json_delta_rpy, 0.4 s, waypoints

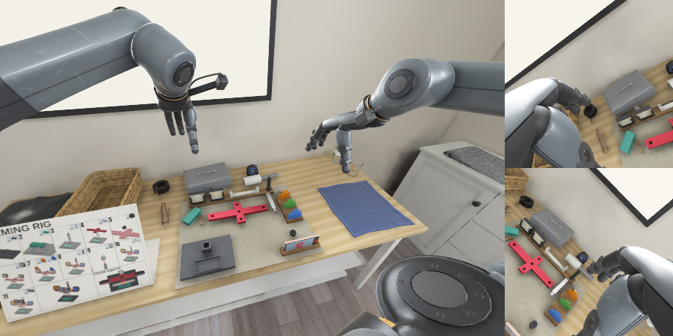R 397 -393 471, 0 0 -100, 100 1 0, 96, tips 17 -13 122, 29 106 124, 6 107 125, -18 107 121. L 595 -86 502, 1 0 -100, -100 0 -1, 96, tips 17 13 122, 29 -106 123, 6 -107 125, -18 -107 121. Base. Head -27 37. Camera 122 -36 734, 72 -36 -60, -45 -89 0

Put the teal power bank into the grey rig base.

{"right": {"position": {"x": 4.6, "y": -3.8, "z": -3.2}, "rotation": {"roll": 0.2, "pitch": 0.3, "yaw": 0.0}}, "left": {"position": {"x": 4.6, "y": -4.6, "z": -3.2}, "rotation": {"roll": 0.3, "pitch": 0.3, "yaw": 0.0}}, "base": {"forward": 79.2, "left": -6.7, "turn_left": -10.1}}
